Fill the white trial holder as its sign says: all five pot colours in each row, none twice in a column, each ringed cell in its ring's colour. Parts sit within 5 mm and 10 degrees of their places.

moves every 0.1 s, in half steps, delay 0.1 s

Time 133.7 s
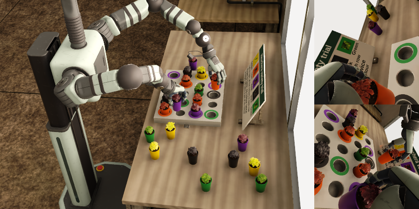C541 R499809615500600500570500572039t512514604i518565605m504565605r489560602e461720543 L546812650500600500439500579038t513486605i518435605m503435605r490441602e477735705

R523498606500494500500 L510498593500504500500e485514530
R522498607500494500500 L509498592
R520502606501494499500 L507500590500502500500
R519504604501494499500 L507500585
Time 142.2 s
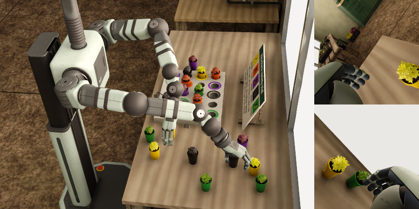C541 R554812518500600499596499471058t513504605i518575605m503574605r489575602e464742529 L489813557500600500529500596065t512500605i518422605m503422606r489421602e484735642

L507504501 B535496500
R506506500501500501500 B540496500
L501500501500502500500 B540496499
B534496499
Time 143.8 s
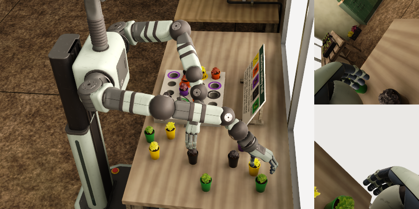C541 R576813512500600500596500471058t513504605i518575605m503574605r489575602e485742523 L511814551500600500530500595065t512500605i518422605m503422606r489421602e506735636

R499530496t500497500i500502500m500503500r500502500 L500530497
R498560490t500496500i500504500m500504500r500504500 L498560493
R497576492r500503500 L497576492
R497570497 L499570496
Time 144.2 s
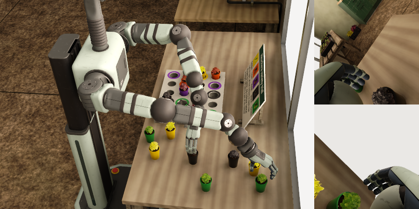C541 R576823510500600500596500471064t513501605i518578606m503578605r489578602e487749524 L511824549500600501530499595065t512500605i518422605m503422606r489421602e505742633

R496554501 L496554501
R496536504 L497536506
R496514504 L499518504
R494504503
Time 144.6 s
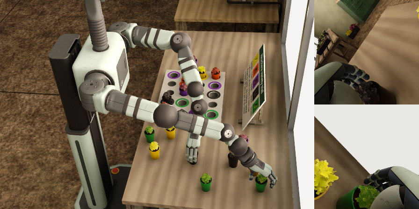C541 R576832510500600500596500471065t513500605i518579605m503578605r489579602e488756526 L511833549500600500530500595065t512500605i518422605m503422606r489421602e505748631

hold
hold
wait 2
R494496503 L496496501
hold
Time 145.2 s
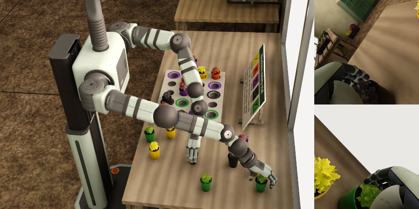C541 R576832510500600500596500471065t513500605i518579605m503578605r489579602e487756526 L511833549500600500530500595065t512500605i518422605m503422606r489421602e505748631

R494496500
hold
hold
Rt500502500i500499500m500498500r500499500 L500500503t500499500i500501500m500501500r500502500
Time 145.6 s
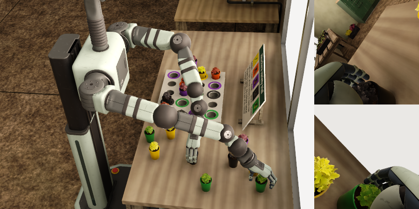C541 R576832510500600500596500471065t513500605i518579605m503578605r489579602e487756526 L511833549500600500530500595065t512500605i518422605m503422606r489421602e505748631

R496500501t500505500i500495500m500495500r500495500 L500502503t500496500i500505500m500505500r500505500
Rt500508500i500492500m500492500r500492500 L500502503t500492500i500508500m500508500r500508500
R494500503t500510500i500490500m500490500r500490500 Lt500490500i500510500m500510500r500510500
R494498503t500511500i500490500m500489500r500489500 Lt500490500i500510500m500511500r500511500
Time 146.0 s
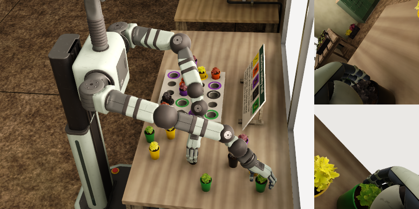C541 R576833510500600500596500471053t513506605i518572606m503572605r489572602e487757526 L511833549500600500530500595053t512494605i518428606m503428606r489428602e505748631

Rt500501500i499500500m500499500r500495500 Lt500491500i500504500m500505500r500505500
Rt500505500i499497500m500499500r500495500 Lt500497500i500505500m500505500r500505500
R494494503t500509499i500495499m500498499 L497496503t500500499i500502500m500501500r500505500
R494480503i500494499 L497480503t501496499i500505499m500503499
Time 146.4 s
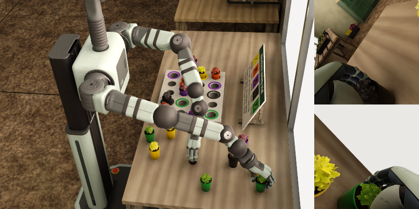C541 R576833510500600500596500471041t513513605i517567606m503567605r489564602e487756526 L511833549500600500530500595040t512488605i518435606m503435606r489437602e505748631

R496460504t500509498i500494499m500496499r500497500 L499458504t501491499i500505499
R492434511500498500500m500496500r500497500 L502430516499496499500
R483416523500494500500i500494500 L502412532500492500500t500490499i499506499m500504499r500502500e511444547
R470412543500488500500t501508499 L507410559499486501500r500503500
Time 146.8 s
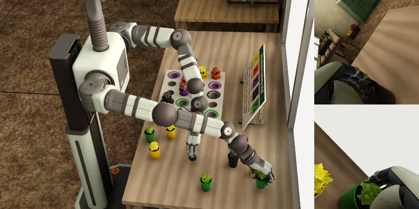C541 R575824511500600500596500472039t513514604i518566605m503565605r489560602e485746522 L512823551501600500528500596039t513488604i518436605m503436605r490440602e506739636

R457422564500484500500 L510424585499480501500r500502500
R449440581500480500500e467444468 L514444603500476500500
R446458590500476500500e471460475 L515460612500474500500
R446474596500474500500e479470485 L516476616500472500500
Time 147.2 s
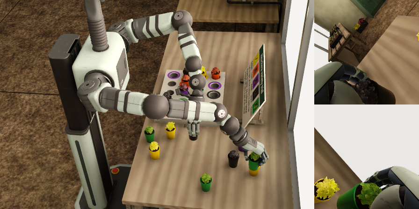C541 R567809524501600500599499484039t513514604i518566606m503565606r489560602e478733514 L514809568500600500514500599039t512488604i517436605m503436605r490442602e508728658

R446482598501474501500e489476495 L515486617500472500500
R446490601500474503500e494484500 L516494619501472501500
R448496603500474500500e502488507 L516498619501470501500
R452498604500474500500 L516500619500470500500
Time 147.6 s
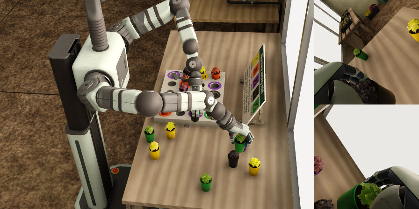C541 R556806544500600500600500503039t513514604i518566606m503565606r489560602e475728513 L518807593500600500493500600039t512488604i517436605m503436605r490442602e505725681

R456498605500474500500 L516500619500472500500
R461498607500474500500 L516500619500472500500
R464500607501474501500 L516500619501470501500e445518600
R466498607501474501500 L516498619500470500500e438522593
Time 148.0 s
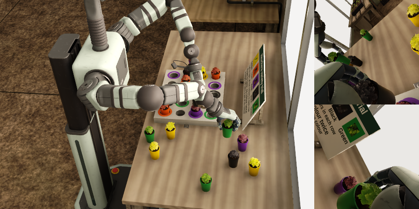C541 R547806566500600500598500522039t513514604i518566606m503565606r489560602e478725519 L521807617500600499472501596039t512488604i517436605m503436605r490442602e494727704

R471500608500474500500 L516498616501472499500e432528590
R473500608500474500500 L516500616501472499500
R476504608500474500500 L515502617501470501500
R478506606500474500500e531512560 L516504616501470501500
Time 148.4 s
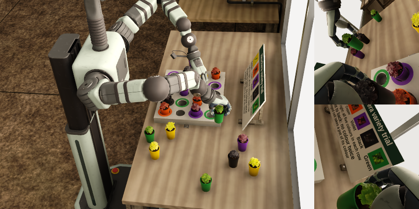C541 R541807589500600499592500539039t513514604i518566606m503565606r489560602e484724530 L525807642500600499452501588039t512488604i517436605m503436605r490442602e478734722

R480510604503476500500 L515510612501472501500
R484518591503478500500 L513518599500476500500
R487524574500482500500 L510524582500478500500
R491526547500488500500 L505526555503486500500
